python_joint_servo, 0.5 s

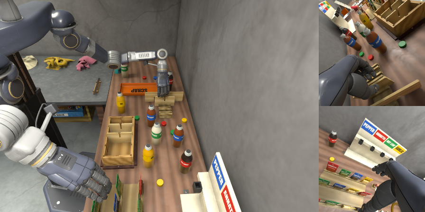R joints 82 70 -50 105 70 -96 8, 430 -411 350, 0 0 -100, 100 0 0, 96, tips 15 -12 123, 21 106 124, 4 106 125, -13 107 122, -28 104 102. L joints 46 52 -45 54 71 -94 -86, 531 316 107, 0 0 -100, -20 98 0, 18, tips 15 -31 125, 21 -63 125, 4 -63 125, -12 -64 121, -28 -66 109. Torso joints 645. Base. Camera 636 -624 834, -8 75 -66, 99 14 4
right.servo_j([1.429, 1.225, -0.867, 1.841, 1.229, -1.677, 0.146])
right.gripper.move(0.096)
right.move_thumb(0.015, -0.012, 0.123)
right.move_index(0.021, 0.106, 0.124)
right.move_middle(0.004, 0.106, 0.125)
right.move_ring(-0.013, 0.107, 0.122)
right.move_little(-0.028, 0.104, 0.102)
left.servo_j([0.810, 0.910, -0.790, 0.951, 1.245, -1.638, -1.505])
left.gripper.move(0.018)
left.move_thumb(0.015, -0.031, 0.125)
left.move_index(0.021, -0.063, 0.125)
left.move_middle(0.004, -0.063, 0.125)
left.move_ring(-0.012, -0.064, 0.121)
left.move_little(-0.028, -0.066, 0.109)
torso.move(0.645)
base.move(0.000, 0.000, 0.000)

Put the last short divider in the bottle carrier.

right.servo_j([1.428, 1.227, -0.865, 1.840, 1.231, -1.678, 0.147])
left.servo_j([0.794, 0.891, -0.807, 0.881, 1.241, -1.587, -1.570])
left.gripper.move(0.008)
left.move_thumb(0.015, -0.037, 0.125)
left.move_index(0.021, -0.059, 0.125)
left.move_middle(0.004, -0.059, 0.125)
left.move_ring(-0.012, -0.059, 0.121)
left.move_little(-0.028, -0.062, 0.109)
